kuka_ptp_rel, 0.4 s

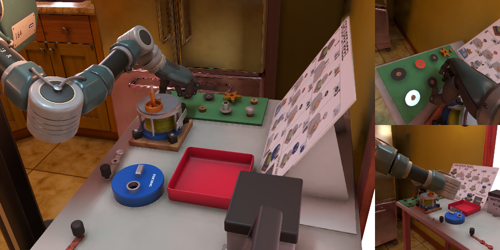R joints 60 34 -78 113 -145 72 -116, 506 27 40, -2 8 -100, 96 29 1, 26, tips 17 18 106, 16 76 108, 6 43 74, -10 40 66, -21 39 60. Torso joints 709. Base. Camera 640 -951 554, -10 85 -52, 99 8 -6

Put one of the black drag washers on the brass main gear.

PTP_REL {A1 -1.68, A2 -0.77, A3 -1.26, A4 -2.08, A5 -2.37, A6 -2.12, A7 0.39}
GRIP(25.8)
